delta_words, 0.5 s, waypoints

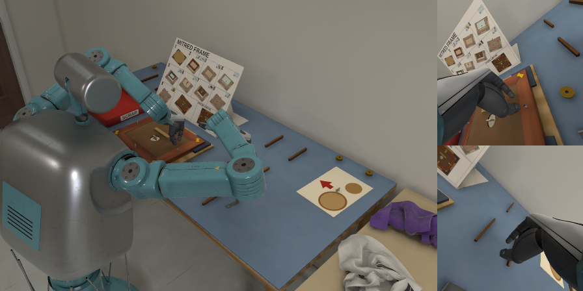R 75 899 1188, 0 100 0, 74 0 68, 8, tips 15 30 125, 15 63 125, 6 44 74. L -152 900 1294, 0 100 0, -44 0 -90, 7, tips 15 -31 125, 16 -63 125, 6 -44 74. Base. Camera 973, 0 58 81, 100 0 0

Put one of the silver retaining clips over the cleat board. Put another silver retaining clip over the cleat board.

R right 0 cw 1 close 1t500499500i500500500m500500500 L right 0 tipaway 0 open 1t500500500i500500500m500500500 B440518389
